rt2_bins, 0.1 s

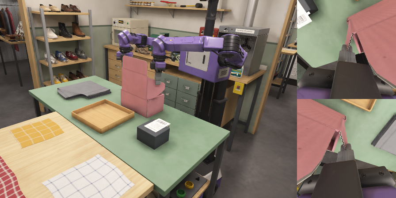R 565 -208 221, 1 0 -100, 71 -71 1, 2. L 513 69 222, 1 0 -100, -39 -92 -1, 2. Base. Camera 1216 920 607, -55 -73 -41, -81 59 5

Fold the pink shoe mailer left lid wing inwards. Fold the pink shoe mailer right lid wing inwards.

0 126 131 128 128 128 114 255 127 124 128 128 128 142 255 128 128 128
